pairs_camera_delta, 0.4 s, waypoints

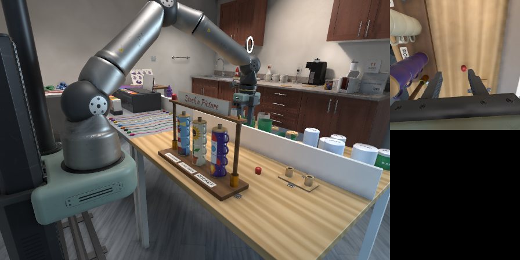R 202 -30 885, -2 95 31, 80 -17 57, 50. Base. Camera 455, 1 -95 -31

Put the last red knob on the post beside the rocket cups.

position x=+63 y=+131 z=+5 rotation rx=+0.1 ry=+0.1 rz=-0.3
